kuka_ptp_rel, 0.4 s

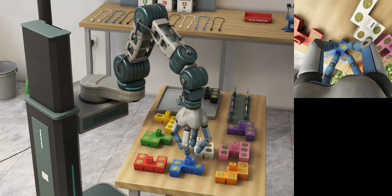R joints 68 31 22 104 0 54 -34, 61 -535 878, 0 0 -100, 42 -91 0, 41, tips 0 -30 157, 30 0 158, 0 30 157, -30 0 157. Torso joints 538. Base. Camera -1010 -1463 1740, 61 66 -43, 74 -68 1

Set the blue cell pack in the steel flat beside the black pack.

PTP_REL {A1 3.30, A2 -1.59, A3 3.83, A4 -5.04, A5 0.52, A6 1.45, A7 -6.69}
GRIP(40.8)
